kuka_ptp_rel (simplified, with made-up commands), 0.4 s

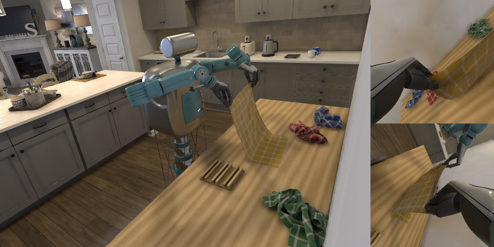R joints 121 62 -97 120 105 -51 -32, 456 -167 1189, 43 -1 -90, 11 99 5, 0, tips 14 44 124, 22 48 125, 5 48 125. L joints 93 41 -61 125 62 -102 67, 460 142 1193, 10 0 -100, -99 10 -10, 0, tips 15 -45 125, 20 -55 127, 3 -48 126. Torso joints 355. Base. Camera 941 -1141 1616, -56 71 -43, 81 57 -11

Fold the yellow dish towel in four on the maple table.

R: PTP_REL {A1 -0.33, A2 -0.41, A3 -0.11, A4 -0.61, A5 0.03, A6 0.16, A7 -0.31}
L: PTP_REL {A1 -0.21, A2 -0.16, A3 -0.24, A4 -0.67, A5 -0.35, A6 0.40, A7 -0.42}
SET_base({forward -90.8, left 0.0, turn_left 0.00})
